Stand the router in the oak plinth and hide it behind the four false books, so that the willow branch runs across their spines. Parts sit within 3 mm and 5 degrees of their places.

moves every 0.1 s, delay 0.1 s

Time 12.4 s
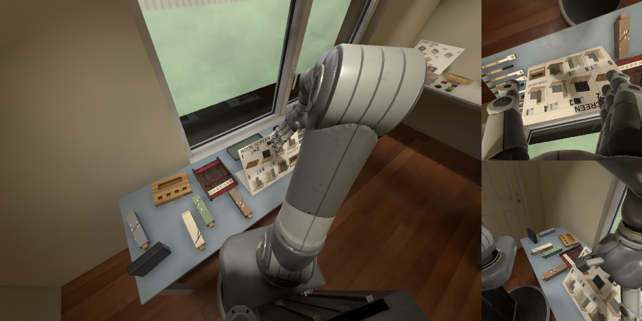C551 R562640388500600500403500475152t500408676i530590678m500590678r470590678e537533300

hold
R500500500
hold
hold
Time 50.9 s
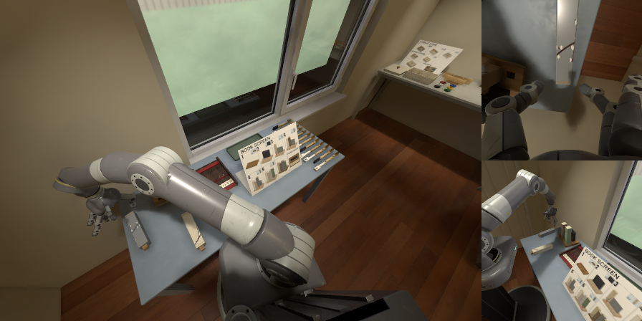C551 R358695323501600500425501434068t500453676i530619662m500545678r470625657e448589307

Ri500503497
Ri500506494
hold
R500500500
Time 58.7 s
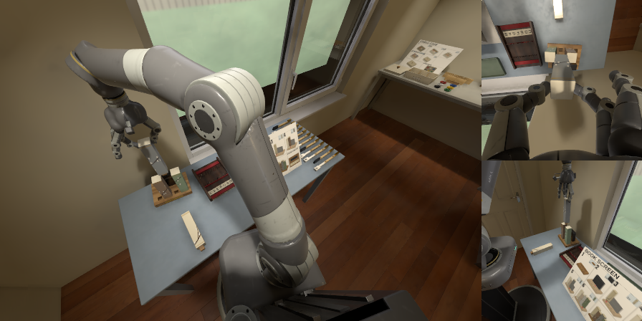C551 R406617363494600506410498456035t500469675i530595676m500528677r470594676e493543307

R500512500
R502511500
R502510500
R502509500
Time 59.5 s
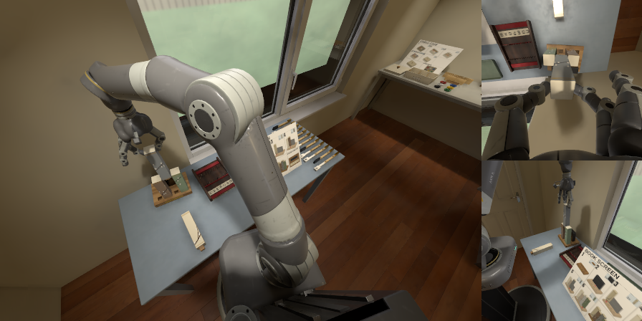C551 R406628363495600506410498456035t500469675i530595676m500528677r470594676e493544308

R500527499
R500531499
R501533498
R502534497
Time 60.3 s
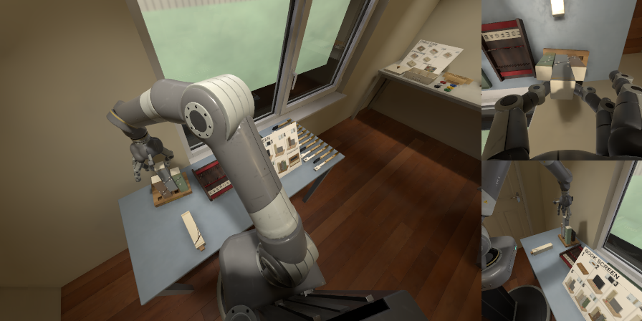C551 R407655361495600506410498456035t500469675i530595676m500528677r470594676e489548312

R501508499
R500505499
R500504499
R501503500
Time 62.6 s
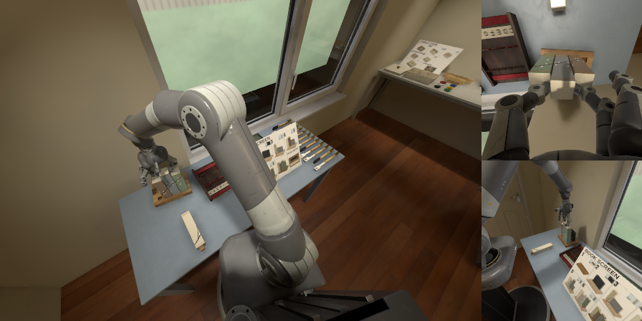C551 R406666363494600506410498456035t500469675i530595676m500528677r470594676e487551316

R501501500t500511497m500484495
R500502500t500499500m500499500
Rt500498500m500501500
R500498500t500497500m500502500
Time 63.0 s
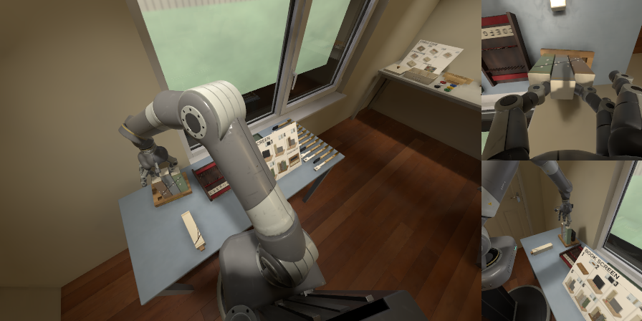C551 R406667363494600507410498456039t500468675i530595676m500530678r470594676e486551316

R501488500t500497500m500502500
R502478499t500492500i500509496m500507500r500509496
R504477492t500484500i500519490m500515499r500517491
R509484484499498499500t500488500i500520488m500512500r500517490
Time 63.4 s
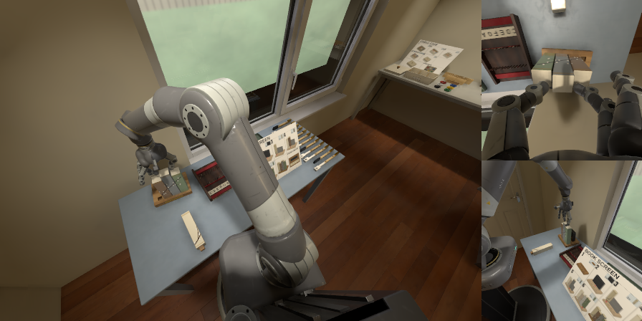C551 R407660362494600507410498456050t500462676i530600674m500535678r470599674e488550315

R516499470498496498500t500493500i500516489r500516489
R523514458498496498500i500512491r500514490
R527526453498495498500i500509493r500511492
R527534454498495498500r500506495
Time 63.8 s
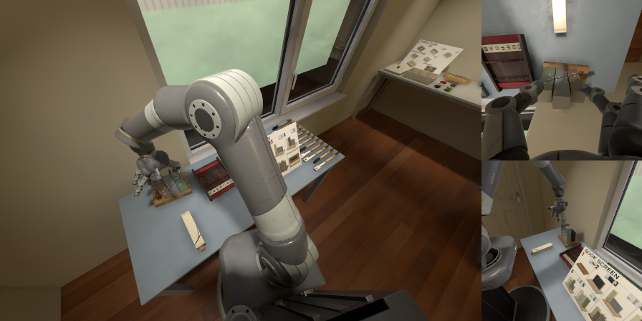C551 R416664345496600504413499450068t500453676i530623659m500545678r470622659e494543307

R526542458497495498500
R525546462498496498500i500501499
R522548467498497498500r500503497
R518546473498497498500
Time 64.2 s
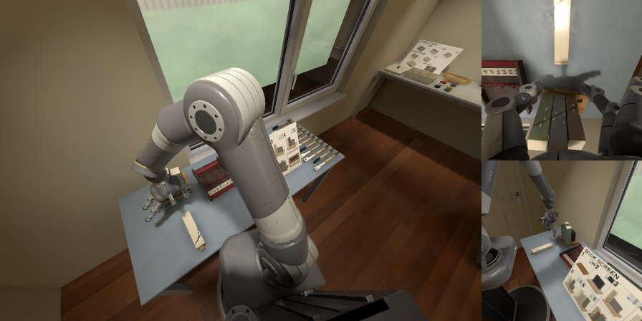C551 R427684328499600501416500445069t500453676i530624658m500545678r470622660e492543306

R513536484499498499500
R508524491
R504511496i500502498
hold
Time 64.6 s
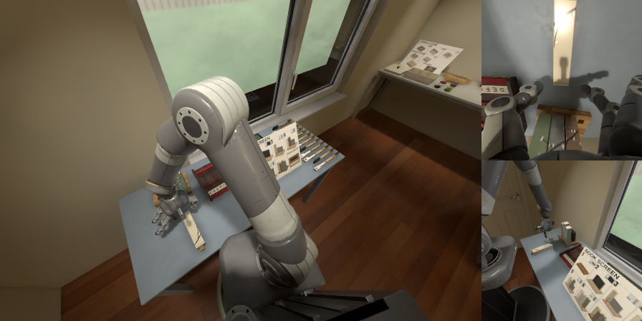C551 R431696323500600500417500444069t500453676i530623658m500545678r470622659e487547308

hold
hold
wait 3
R496507506t500505500i500502498m500495500r500503497
R492516511
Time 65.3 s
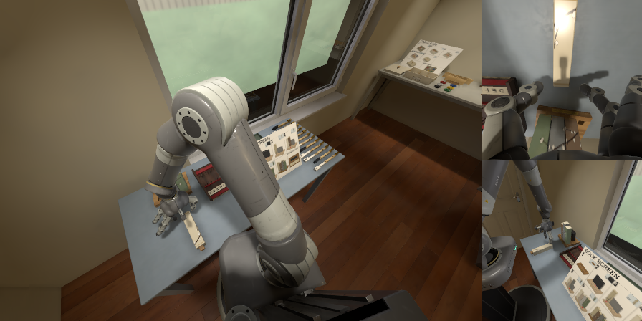C551 R431696323500600500417500444068t500453676i530623659m500545678r470622659e486548309

R492527511t500501500m500499500
R494532509t500506500i500501499m500492499r500502498
R497531505t500502500i500503497m500498500r500503497
R499527501t500505500i500502498m500493499r500502498
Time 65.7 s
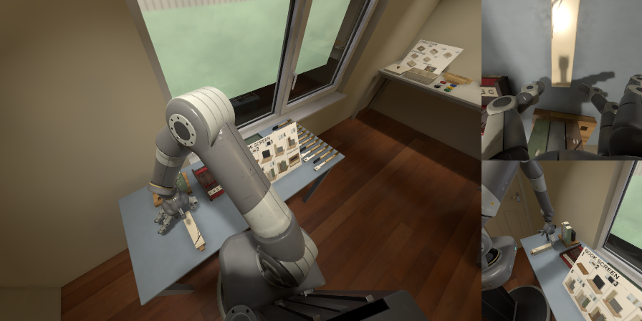C551 R428706327501600500417500444060t500457676i530622660m500540678r470621660e480554314

R500521499t500500501i500504496m500502500r500505496
R501515500t500499500i500505496
R500507501r500504496
R500502500t500499500i500503497r500501499
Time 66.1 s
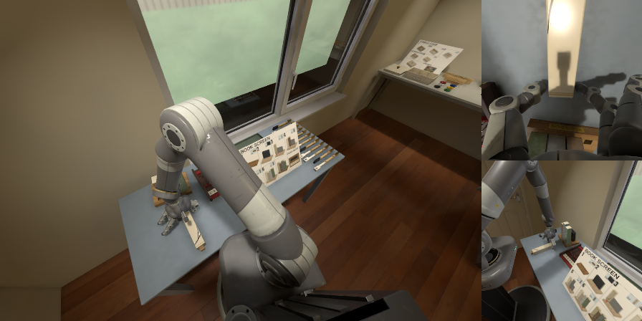C551 R428716328500600500417500444056t500459676i530623658m500539678r470624658e474561317

hold
hold
R501500500t500504500m500496500
R501501500t500512500m500489500
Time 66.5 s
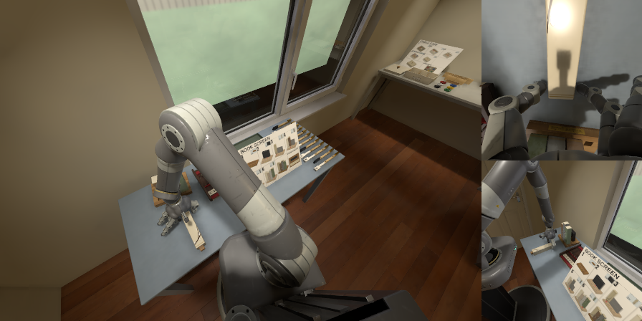C551 R427716328500600500417500444058t500458676i530625657m500539678r470625657e474561317

R500501500t500512500m500489500
Rt500512500m500489500
Rt500503499i500499501m500496499r500499501
R500498500t500508497i500493506m500486496r500495504
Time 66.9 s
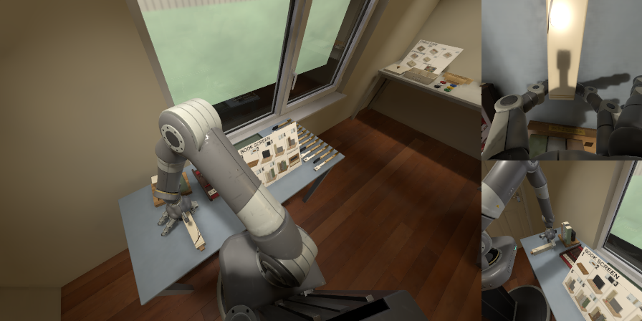C551 R427717328500600500417500444041t500467677i530625657m500531679r470624657e474561317

R501489499t500514495m500477492r500493506
R502476497t500515495i500492506m500476492r500492506
R505462493499500499500t500517495i500492506m500474491r500492506
R509452488498500499500i500492506r500492506e529470483
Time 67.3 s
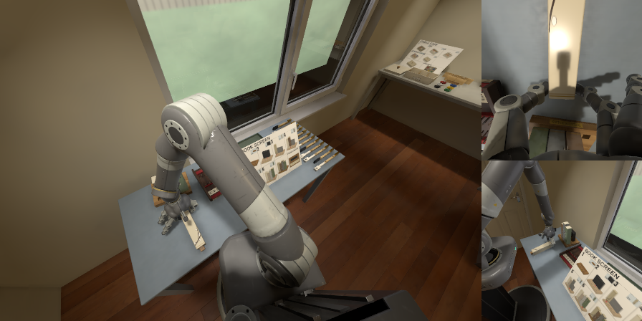C551 R429707326500600500417500444039t500468676i530615664m500530678r470615664e480554314

R511450484497500498500i500492505r500492505
R515452479497500498500i500492505r500492505
R517456476497500497500i500492505r500492505
R519459473497500497500i500492505r500492505
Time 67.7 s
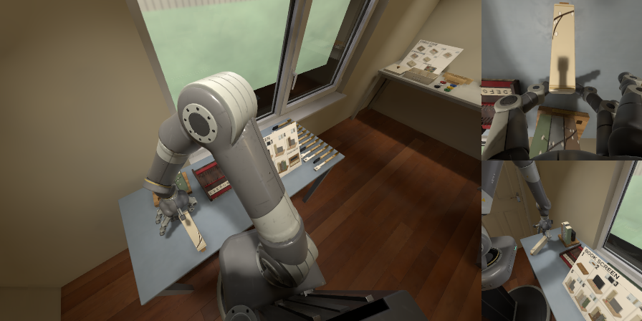C551 R435686317502600497418500443039t500468676i530606671m500530678r470606671e494541303

R521466468497500498500i500492504r500492505
R523472467
R520474471i500495502r500497501
R515473478
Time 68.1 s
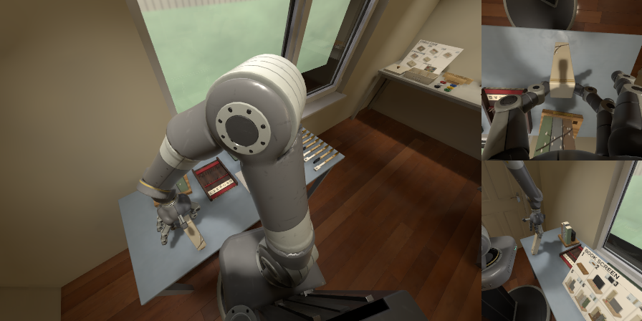C551 R444672304503600495418500443038t500468676i530597675m500530678r470598675e508532289

R509475487
R505478494i500498501r500497501
R501484498
R500490500499500499500
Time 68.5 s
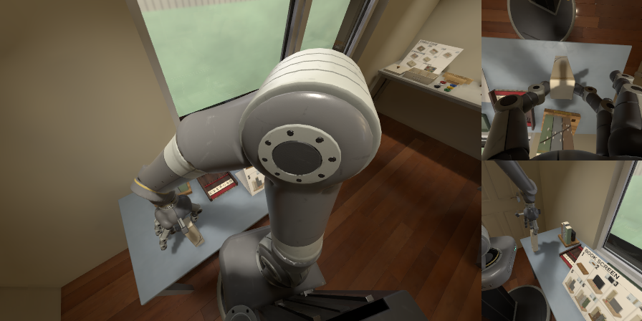C551 R446664300503600495418500443038t500468676i530595676m500529678r470596676e514530281

R500496500
hold
hold
hold
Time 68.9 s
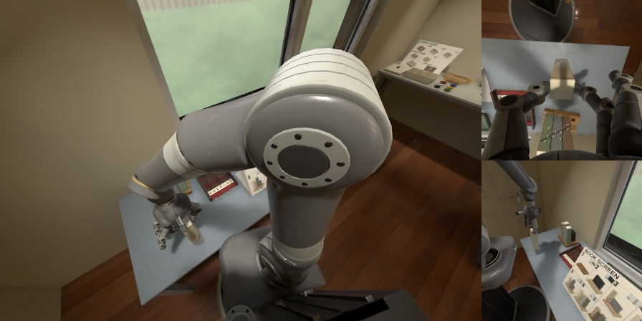C551 R446662300504600494418500443037t500469676i530595676m500529678r470595676e515530280

hold
hold
hold
R492498506t500519494m500471489
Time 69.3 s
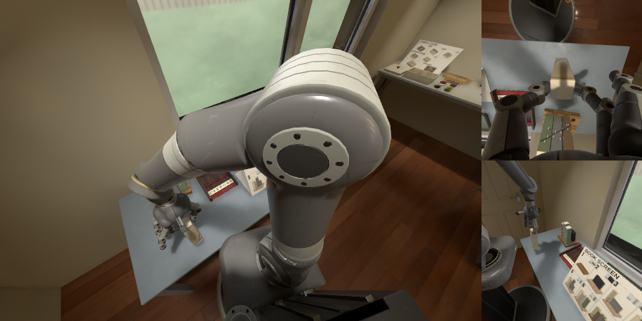C551 R446662300504600494418500443036t500469676i530595676m500528677r470595676e515530280

R483498514500501500500t500520493m500470488
R471497522t500521493m500469488
R461496527501501501500
R454495530501502501500
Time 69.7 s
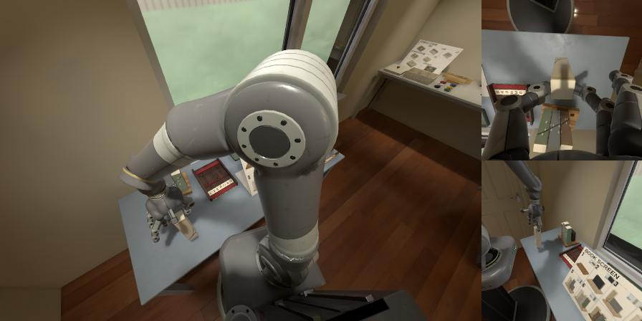C551 R434661309504600494417500444035t500469675i530595676m500528677r470595676e507533290

R450495531502503502500
R449495531502503502500
R449495529502502502500
R449496529502503502500
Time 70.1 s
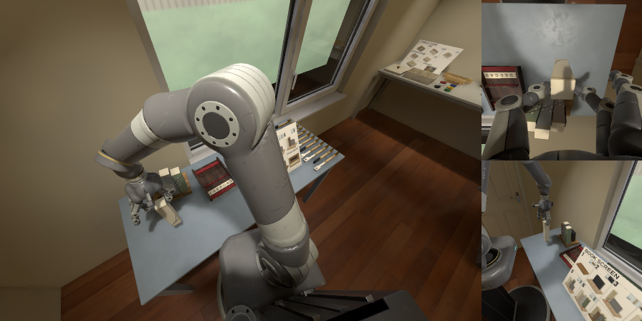C551 R412659323502600496415500448035t500470675i530595676m500528677r470595676e493541302

R449497530502504503500
R451498532503504503500
R455499533503504503500
R465502533503503503500
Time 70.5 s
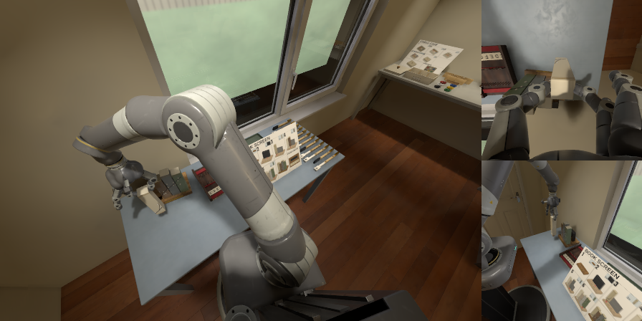C551 R391658337500600499412499453035t500470675i530595676m500528677r470595676e479553310

R478504531503503503500
R490504525
R497503519502501502500
R500502512
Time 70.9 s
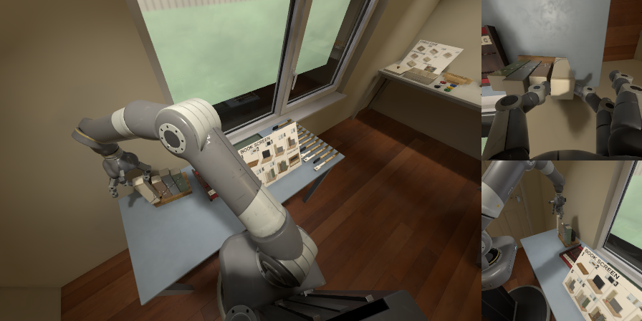C551 R384660348497600502410498456035t500470675i530595676m500528677r470595676e474559315

R501501507501501501500
R501502503
R500504501
R500504500
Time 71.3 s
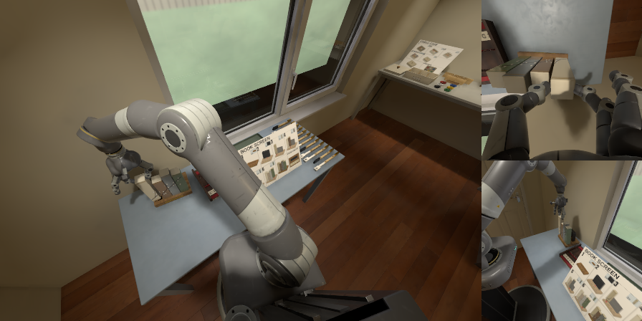C551 R384662350497600502410498457035t500470675i530595676m500528677r470595676e474560315

R500503499
hold
hold
R501499500
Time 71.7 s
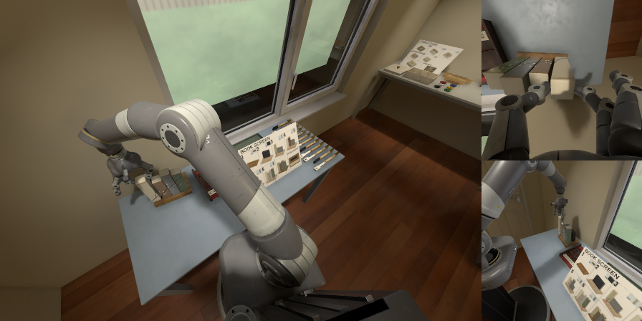C551 R384663350497600503410498457035t500470675i530595676m500528677r470595676e474560315

hold
hold
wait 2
R501500504
R501502508
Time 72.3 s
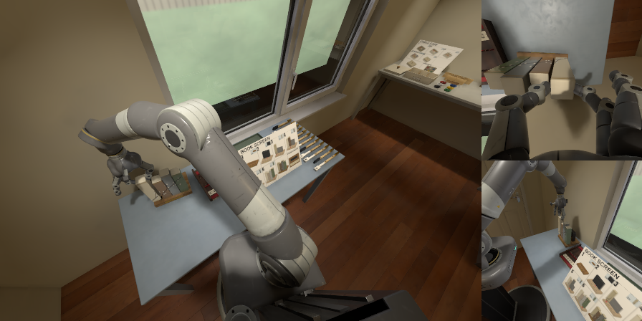C551 R384663350497600503410498457035t500470675i530595676m500528677r470595676e474560315

R501505508
R501506505
R501507502
R501507500
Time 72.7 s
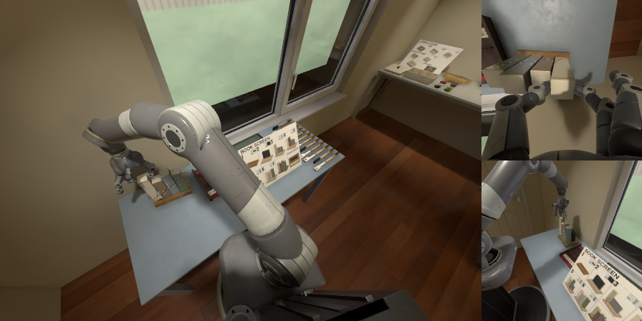C551 R385665353497600502410498457035t500470675i530595676m500528677r470595676e474562317

R501507500
R501506500
R501504500
hold
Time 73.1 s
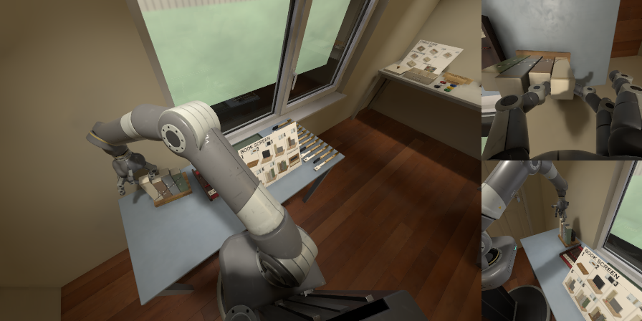C551 R385668353497600503410498457035t500470675i530595676m500528677r470595676e473563318

hold
hold
hold
R500500500t500516495m500476491
R500501500t500505499m500491498
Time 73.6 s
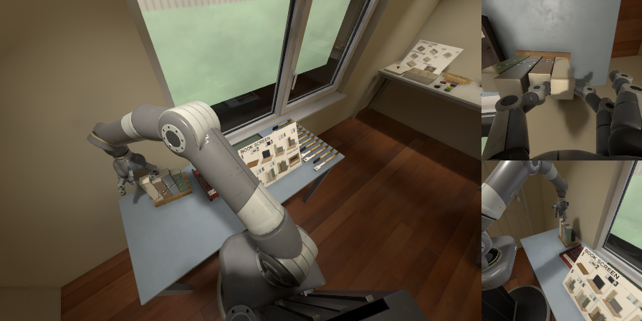C551 R385668353497600503410498457035t500470675i530595676m500528677r470595676e473563318

Rt500499500m500501500
R500498500t500498500m500502500
R500488500t500497500m500502500
R502476499t500496500m500503500
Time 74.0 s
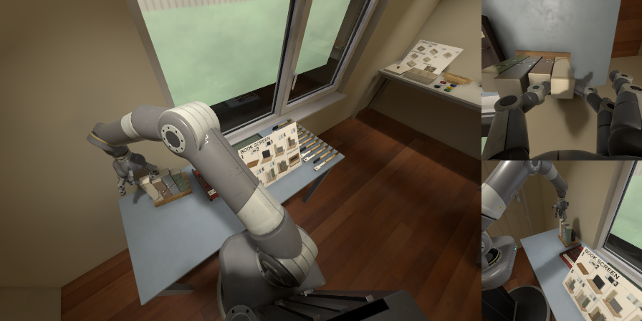C551 R385667353497600503410498457042t500467676i530595676m500532678r470595676e473562317

R508465495t500487500i500515492m500511500r500514492
R516461490t500480500i500517491m500519500r500517491
R526462484t500479500i500517490m500520500r500517490
R532467479i500516489r500514490
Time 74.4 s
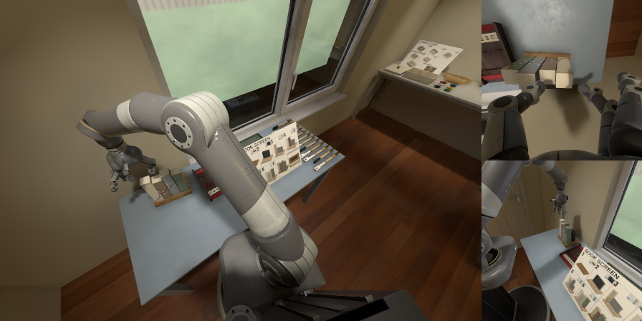C551 R392651349496600503410498457075t500450676i530611668m500549678r470610668e482552312

R526476482i500513490r500513490
R517485489499500499500
R507493495i500503497r500506495
R502498499i500504496m500501500
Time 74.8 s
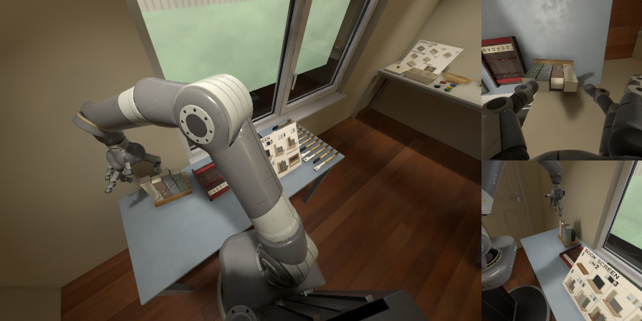C551 R400643343496600503410498457089t500443676i530621660m500555678r470623658e490544306

hold
hold
hold
hold
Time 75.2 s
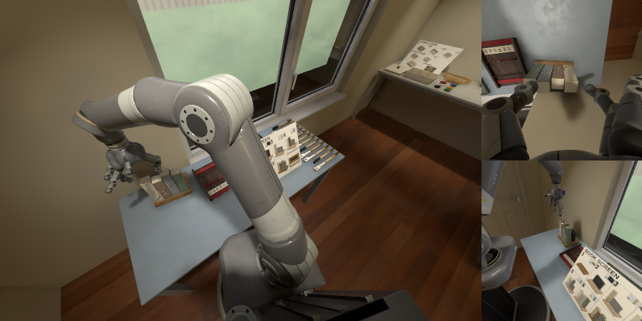C551 R400643343497600502410498457089t500443676i530621660m500555678r470624657e490545307

hold
hold
hold
hold
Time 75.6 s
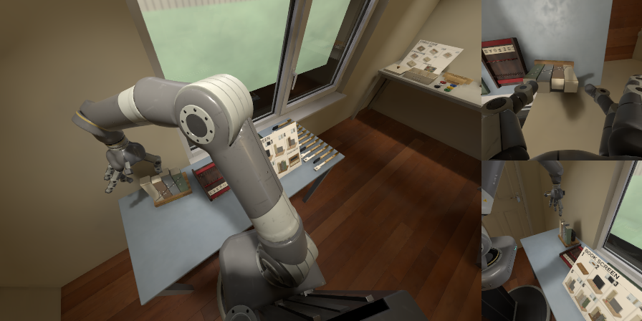C551 R400643343497600502410498457089t500443676i530621660m500555678r470624657e489545307

hold
hold
hold
hold
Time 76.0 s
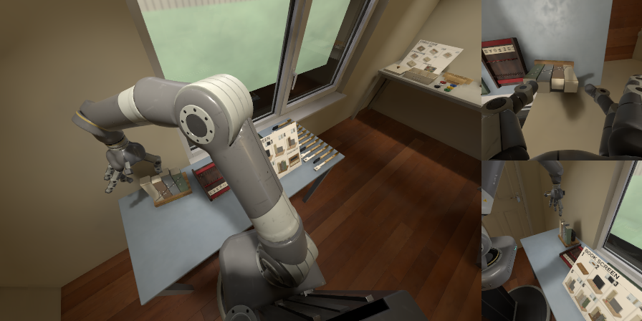C551 R400643343497600502410498457089t500443676i530621660m500555678r470624657e489545307

done
